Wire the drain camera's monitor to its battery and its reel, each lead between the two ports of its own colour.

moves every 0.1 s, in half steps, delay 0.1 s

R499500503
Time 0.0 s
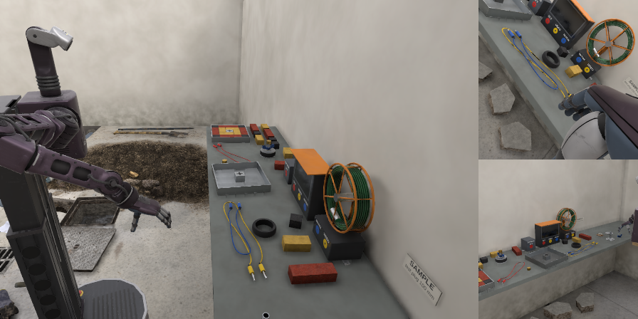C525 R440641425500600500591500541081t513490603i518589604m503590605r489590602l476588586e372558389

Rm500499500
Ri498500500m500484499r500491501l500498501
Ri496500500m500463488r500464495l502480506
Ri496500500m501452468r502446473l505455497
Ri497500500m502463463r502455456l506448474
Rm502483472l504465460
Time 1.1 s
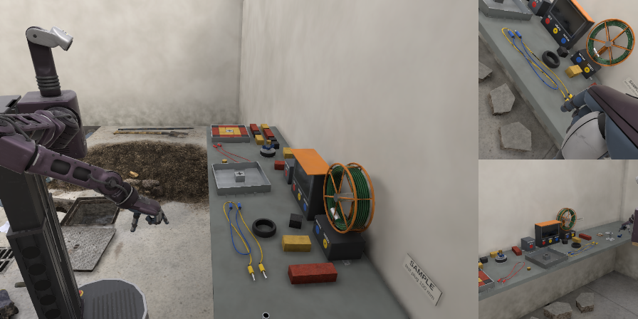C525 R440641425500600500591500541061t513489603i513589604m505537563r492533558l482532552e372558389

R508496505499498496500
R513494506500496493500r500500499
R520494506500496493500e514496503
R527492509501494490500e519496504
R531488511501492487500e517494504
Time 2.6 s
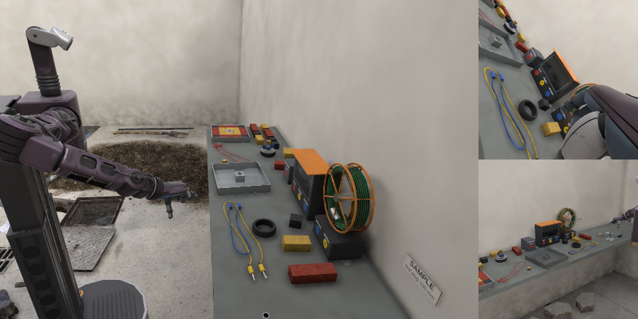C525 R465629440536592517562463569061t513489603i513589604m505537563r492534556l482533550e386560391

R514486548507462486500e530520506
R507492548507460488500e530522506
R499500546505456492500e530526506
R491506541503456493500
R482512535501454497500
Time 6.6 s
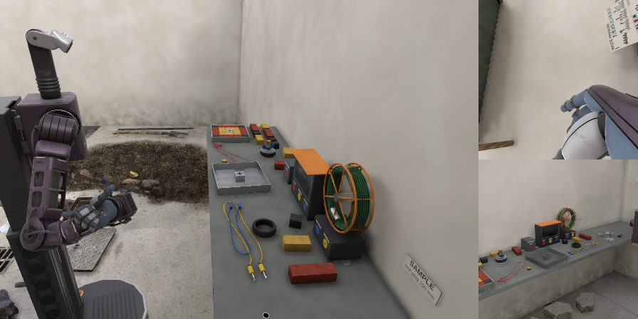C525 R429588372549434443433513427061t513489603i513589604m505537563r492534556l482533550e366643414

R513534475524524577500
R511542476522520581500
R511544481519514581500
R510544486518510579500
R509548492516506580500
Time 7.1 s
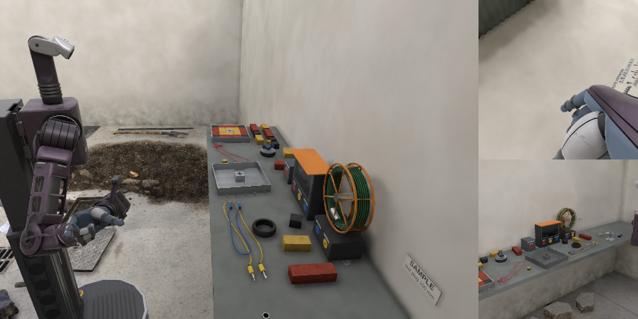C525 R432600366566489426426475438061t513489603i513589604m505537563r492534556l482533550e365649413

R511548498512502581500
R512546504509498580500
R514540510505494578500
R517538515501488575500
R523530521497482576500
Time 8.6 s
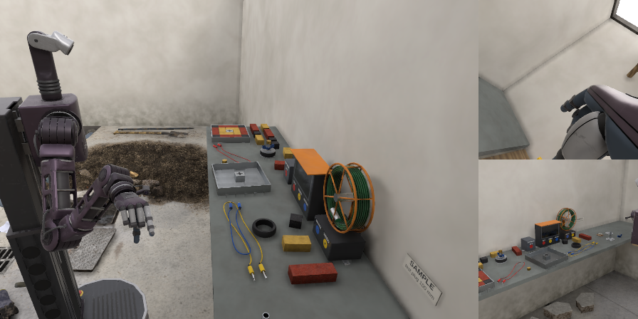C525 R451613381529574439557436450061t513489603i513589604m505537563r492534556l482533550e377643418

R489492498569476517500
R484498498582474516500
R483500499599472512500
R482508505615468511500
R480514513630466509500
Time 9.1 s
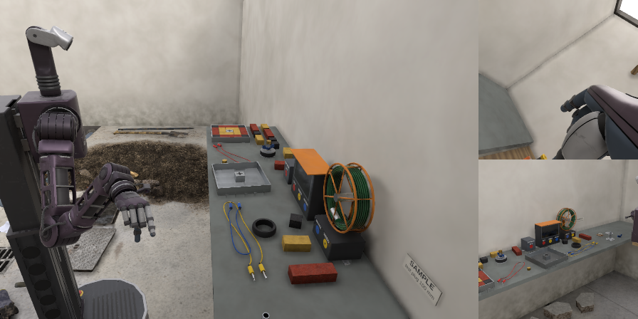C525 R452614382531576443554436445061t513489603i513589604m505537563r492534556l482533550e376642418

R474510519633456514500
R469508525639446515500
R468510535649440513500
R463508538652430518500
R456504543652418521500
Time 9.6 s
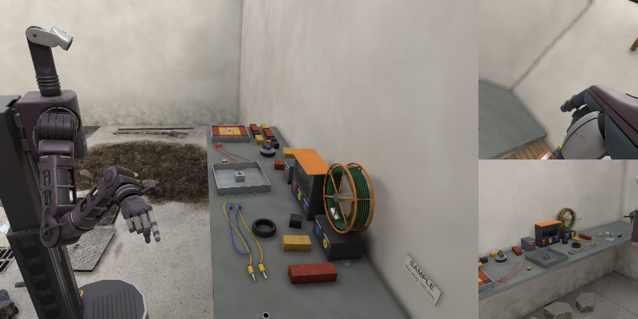C525 R456618384540579452544438434061t513489603i513589604m505537563r492534556l482533550e376643419

R450500544654410524500
R444496546655400526500
R438494545656392527500
R436492544656386527500
R436492551662380526500
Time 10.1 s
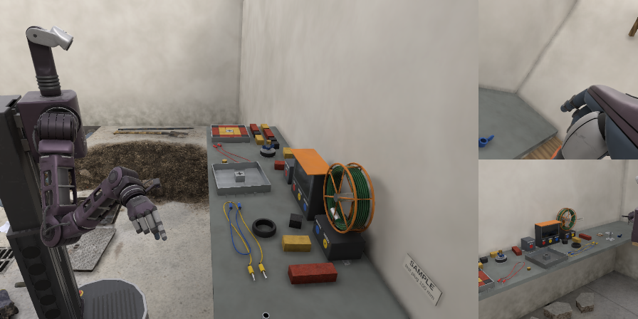C525 R460620390549579462537442427061t513489603i513589604m505537563r492534556l482533550e377642419

R424490540653374530500
R410492523644366535500
R410488527648362533500
R412488533651360531500
R412488538653358530500
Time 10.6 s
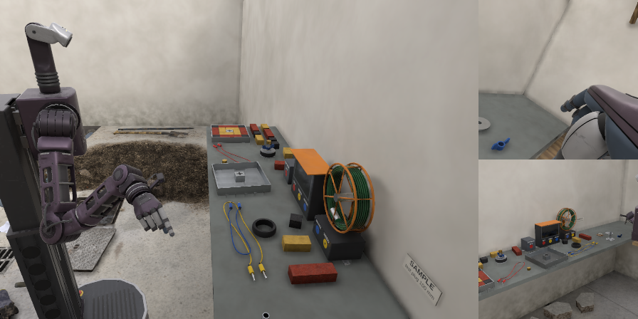C525 R464620398558576472533446422061t513489603i513589604m505537563r492534556l482533550e377640419

R405488519643356536500
R398488497636354540500
R398488497
hold
hold
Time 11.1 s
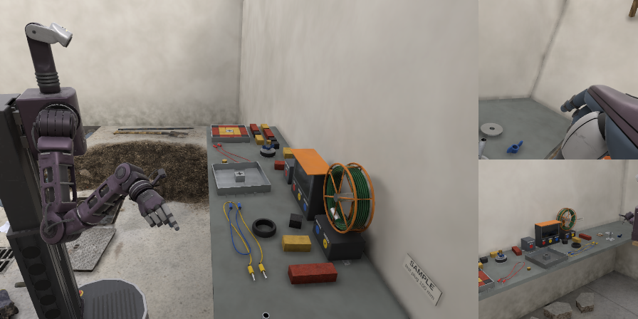C525 R464620399559576472532447422061t513489603i513589604m505537563r492534556l482533550e377641419

hold
R394468469623358546500
R390450438610364552500
R394426407597370558500
R400402379583376565500
R415374362568378572500
R434344347556380578500e513474465
R459316345540380584500
R490288349526380591500
R524268365513376594500
R559248385500372600500
R585274436515374600500
R610300486525376601500e585332392
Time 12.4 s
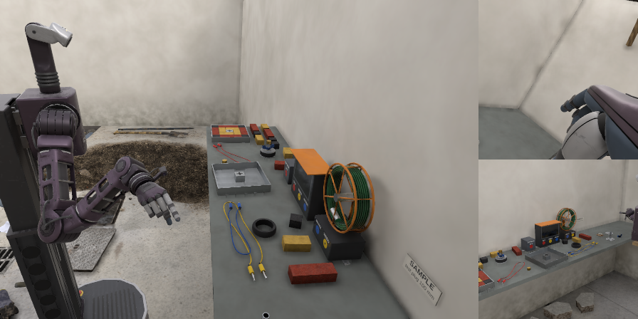C525 R467607391553572455540432438061t513489603i513589604m505537563r492534556l482533550e382632411

R625308516530380597500
R642320542537384593500
R644312549539394589500
R646312556544406583500e529282405
R663290561541410571500
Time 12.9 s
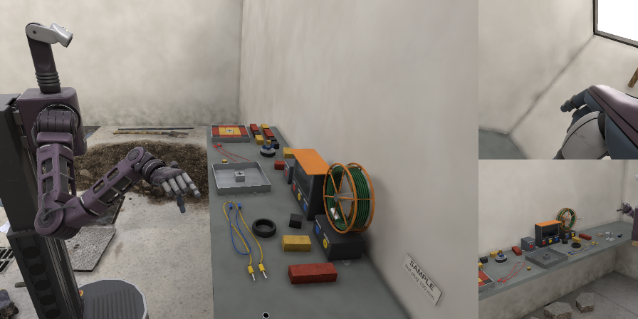C525 R476597393555564447545423454061t513489603i513589604m505537563r492534556l482533550e387622404

R680276564539414560500e548188397
R689272563539418556500e554194400
R697274561540422550500e561194403
R701282556542426547500e564196404
R704294546545432540500e565200405
R705318534550440537500e564220408
R704344520555448533500e561240410
R699372505562456526500
R691396493568464520500e552250407
R683404488575470509500e538292411
R675406487582474497500
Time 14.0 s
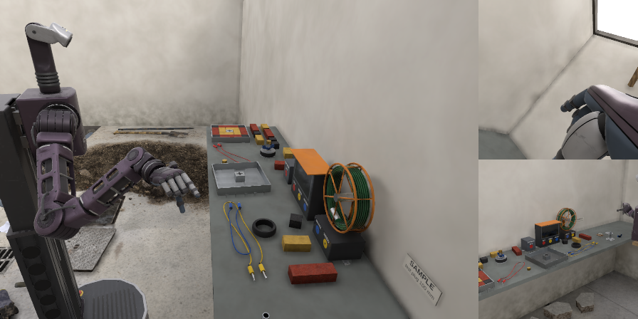C525 R477596393557564448544423454061t513489603i513589604m505537563r492534556l482533550e389620403

R628418495583482503500
R565436515579494515500
R525438527567502523500
R505446533556506523500
R503450527551510517500
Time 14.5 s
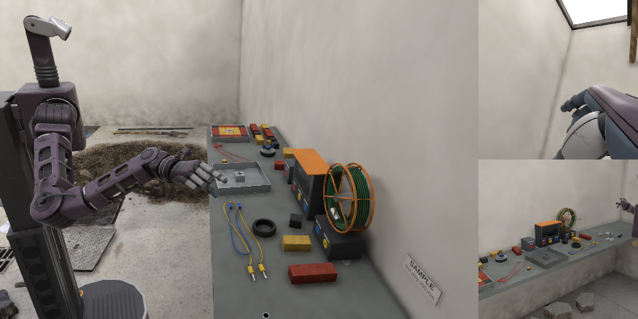C525 R492582392584548474522427436061t513489603i513589604m505537563r492534556l482533550e391606400

R499458524548512512500
R495468522543516508500
R488476522539520501500
R483488525538524497500
R478500529533528493500
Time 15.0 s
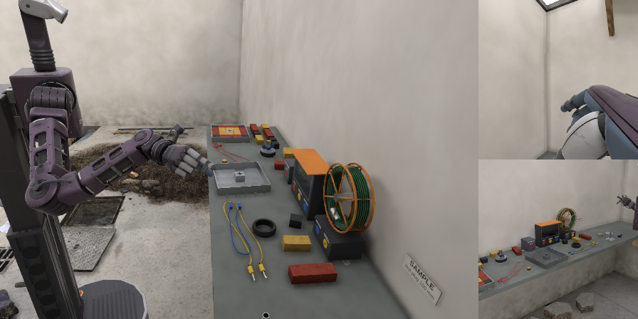C525 R487575395587545481510445417061t513489603i513589604m505537563r492534556l482533550e388599403

R478516536531534492500
R481528541527536494500
R489532553526538500500
R494538564525540505500
R497540573522542507500
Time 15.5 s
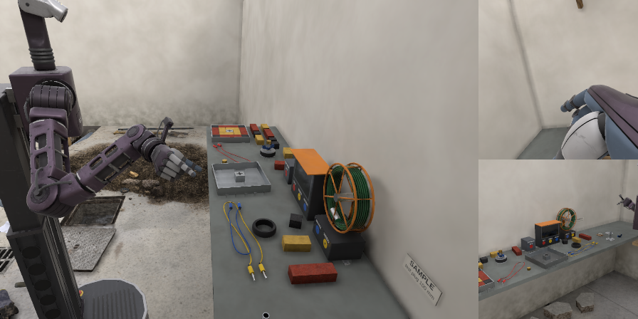C525 R478581400589543485499469405061t513489603i513589604m505537563r492534556l482533550e385607408

R505540580517548511500
R511542586515550512500
R508548600522552512500
R499546613533552507500
R494536616540554500500
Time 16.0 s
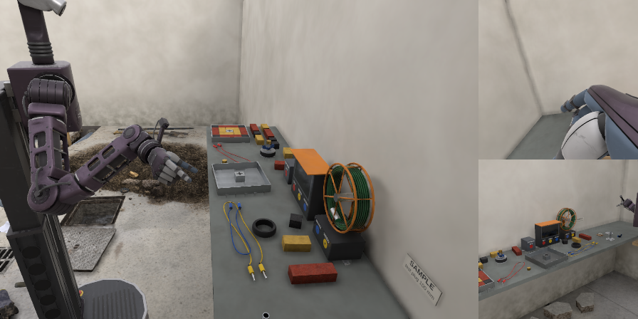C525 R475586404589544490501478403061t513489603i513589604m505537563r492534556l482533550e381612414

R504506588534554497500
R523494554522552497500
R529510560528542496500
R533518576530530502500
R531518585523526506500
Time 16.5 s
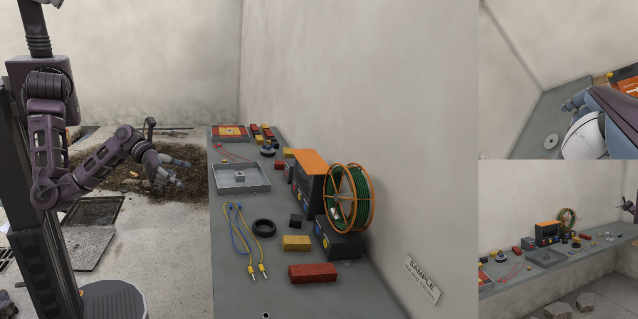C525 R470589411594535499498505400061t513489603i513589604m505537563r492534556l482533550e377613420

R529518589523524506500
R530518583
hold
hold
hold
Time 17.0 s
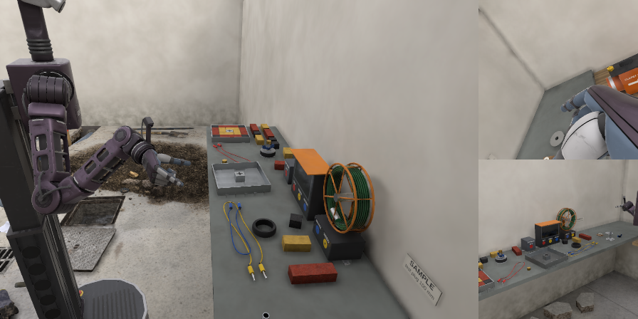C525 R469589413596529500498509400061t513489603i513589604m505537563r492534556l482533550e377616420

hold
hold
R499498503500500500500
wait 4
R498500501
R496500493499504498500
R490500478496508498500
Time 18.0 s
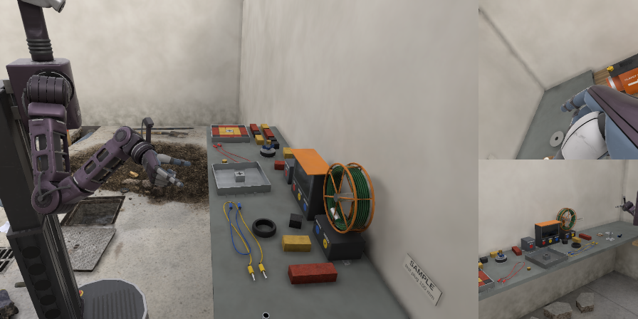C525 R469589412596529499497508400061t513489603i513589604m505537563r492534556l482533550e377616420

R484498458492514495500
R474496438487520492500e466488474
R466492422482524488500e455480465
R457484411479526485500e449474459
R451474406472526482500e445470459
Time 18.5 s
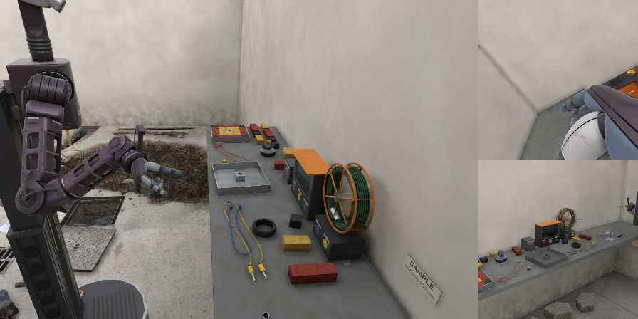C525 R462587394596520480480498402061t513489603i513589604m505537563r492534556l482533550e368612413

R444460403465524480500e440462455
R442446404458522480500e438450452
R443432413452516481500e440440451
R448418427446508483500e440430451
R454410444442498485500e442422452
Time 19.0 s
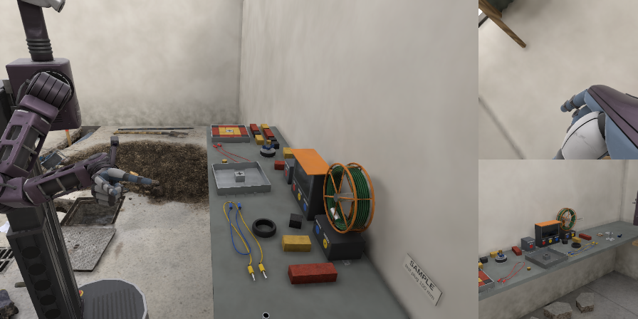C525 R448572370593493463463467413061t513489603i513589604m505537563r492534556l482533550e352598401

R466406462441490490500e449412454
R481406481440482499500e458406458
R494412499439474506500e467400464
R509424513444470513500e478398469
R520438523449468521500e490394473
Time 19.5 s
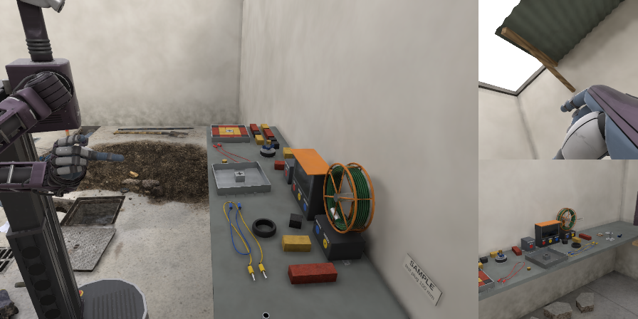C525 R444549366597480489478426436061t513489603i513589604m505537563r492534556l482533550e341574391

R531454530452468529500e499396479
R538468533458468534500e507402486
R541482533463472538500e516406487
R540496529468476540500
R540504524473480539500
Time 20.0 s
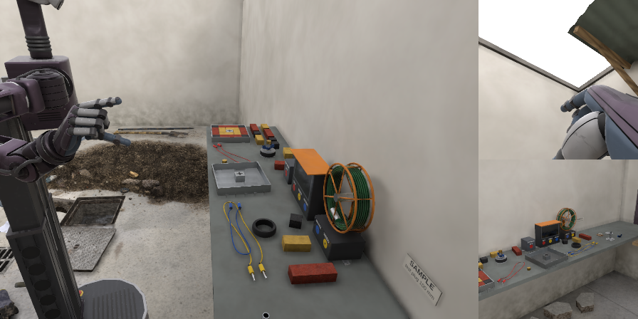C525 R453543374598512517517408465061t513489603i513589604m505537563r492534556l482533550e343549387

R536506519476486537500
R534512516480490535500
R530512514484492530500e528454503
R525512510486496526500e527466504
R520510506490498521500e521474503
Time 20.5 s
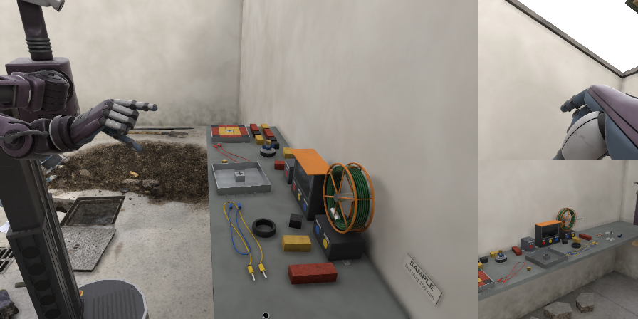C525 R460547377588543522546413483061t513489603i513589604m505537563r492534556l482533550e350535388

R515508505492500517500
R508506505495500510500
R503502505
R502500503
hold
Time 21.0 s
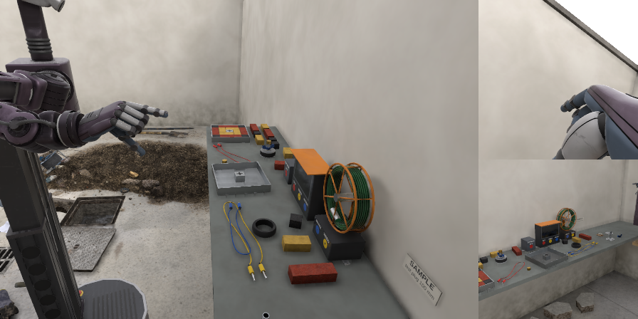C525 R462548377584551520554417487061t513489603i513589604m505537563r492534556l482533550e352531388

hold
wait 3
R500498507
R501498509
hold
hold
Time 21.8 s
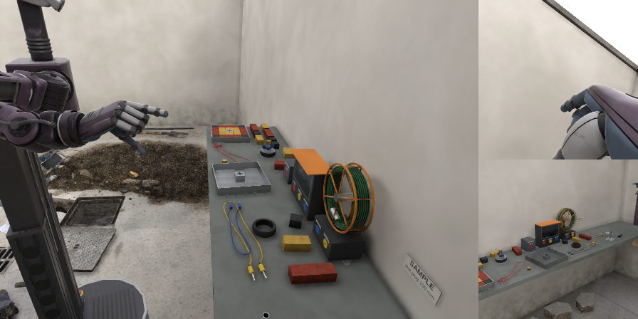C525 R462548377584551520554417487061t513489603i513589604m505537563r492534556l482533550e352531388

hold
R538472525487492494500
R575446546472484487500
R597436558467480483500
R600440562469482482500
R596442564473484480500
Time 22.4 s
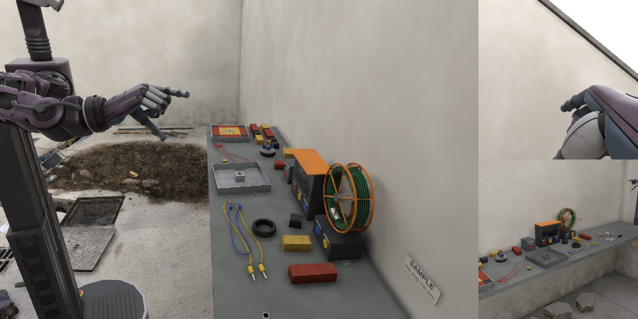C525 R477538385586547521547412508061t513489603i513589604m505537563r492534556l482533550e368530388

R594444563476486478500
R589456557482490476500
R586470544488494477500
R575488528494498480500
R560502511497502485500
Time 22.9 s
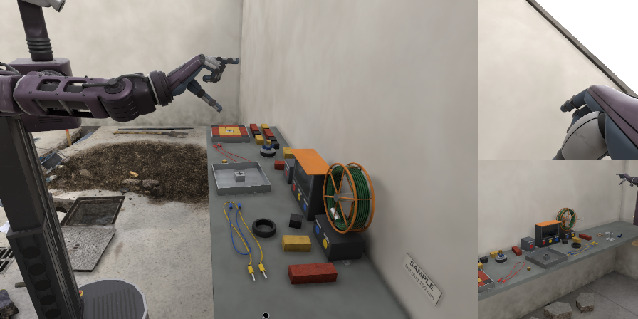C525 R501527398591535522528408527061t513489603i513589604m505537563r492534556l482533550e392539391

R545514499502506489500
R536524489505508492500
R535538477508512495500e547584524
R538554471513514494500e548586531
R539558479523514488500e548588541
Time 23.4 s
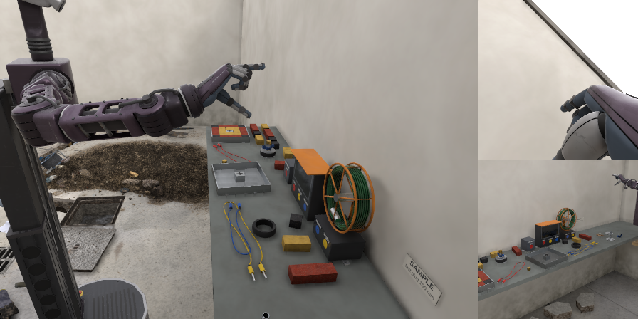C525 R514535394595526516523405520061t513489603i513589604m505537563r492534556l482533550e404557397

R534550494532514477500
R523526509537512469500
R511496524533510467500
R501484521520506475500
hold
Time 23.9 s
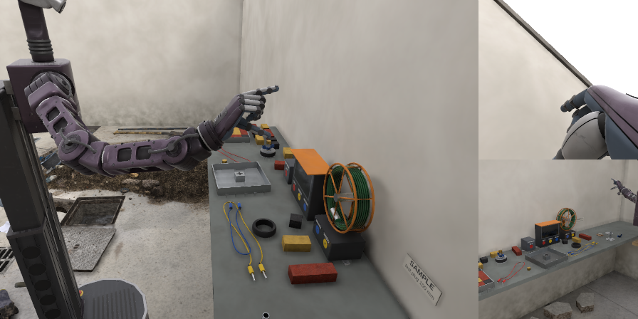C525 R520540395599501512502400494061t513489603i513589604m505537563r492534556l482533550e414576409

hold
R496498501502500499500
hold
R498498504500500500500
R500502507507506496500
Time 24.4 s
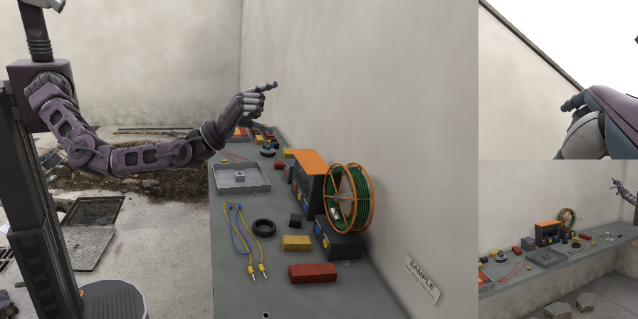C525 R520539395599499511499400492061t513489603i513589604m505537563r492534556l482533550e415576410

R505512508523516488500
R509530511535526484500
R510548508541532490500
R509568506544534498500
R506586506544532505500
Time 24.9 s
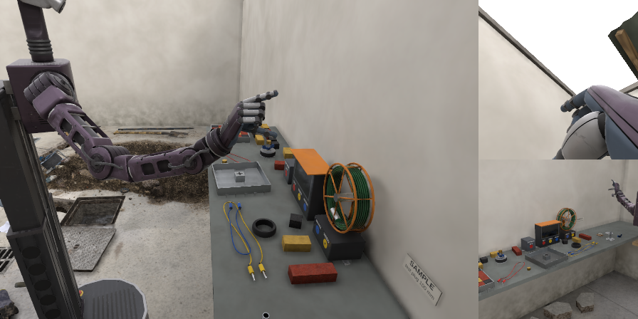C525 R522546395599490491488406469061t513489603i513589604m505537563r492534556l482533550e422591430

R503592508544530509500
R498592508545528514500
R492572505546528516500
R486546500548528514500
R483528504548524514500
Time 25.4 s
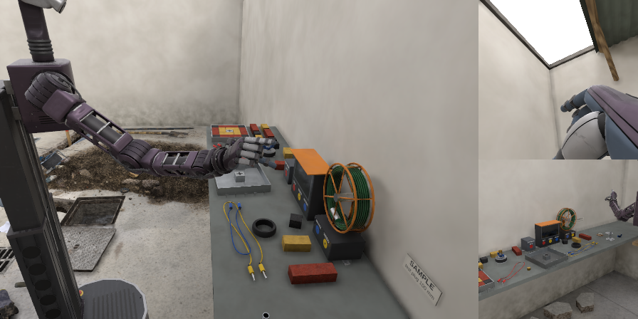C525 R522568395594509466484423438061t513489603i513589604m505537563r492534556l482533550e429593461

R483526514549520516500
R484530520548516519500
R486534523547514522500
R485532514547514524500
R483526496547516524500
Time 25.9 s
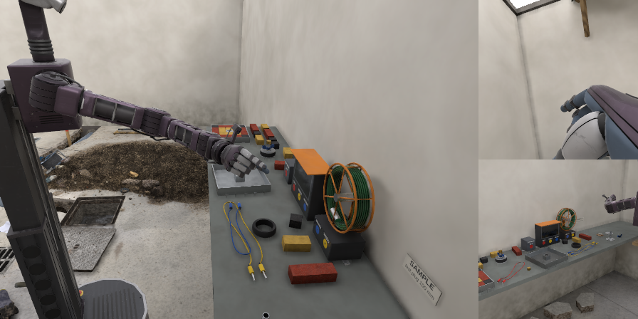C525 R518578399583542462483455412061t513489603i513589604m505537563r492534556l482533550e437567481

R488520496550514525500
R496516512551506524500
R502508525541500519500
R500502519
hold
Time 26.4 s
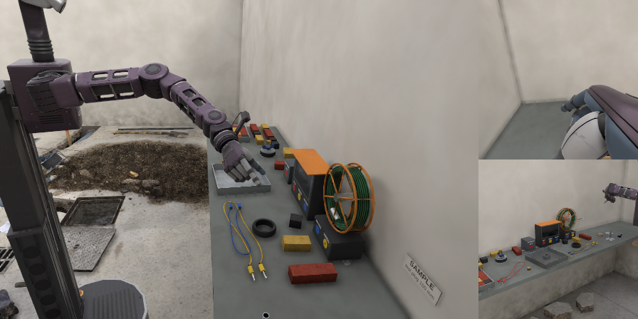C525 R518583402572565477483484403061t513489603i513589604m505537563r492534556l482533550e438539474

hold
R496498501
hold
hold
hold
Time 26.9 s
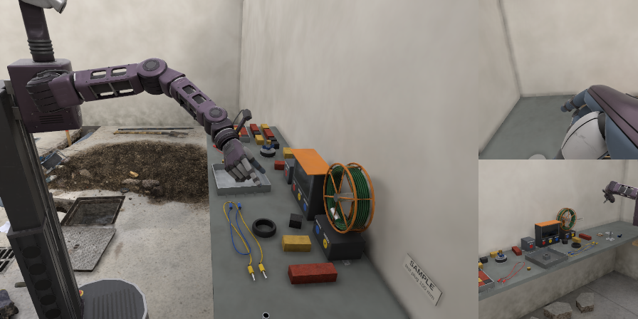C525 R518583402572566477483484403061t513489603i513589604m505537563r492534556l482533550e438539474

hold
R496498501
R493498497
hold
hold
hold
